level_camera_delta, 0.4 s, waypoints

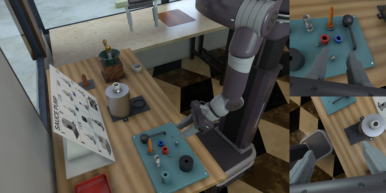R -32 365 866, 9 93 -36, -99 5 -13, 94. L 90 663 550, -74 67 -2, -2 0 100, 38. Base. Camera 743, -5 65 76, 100 8 0

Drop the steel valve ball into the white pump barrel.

R500500500500500500500 L506506494499499500500 B500500500
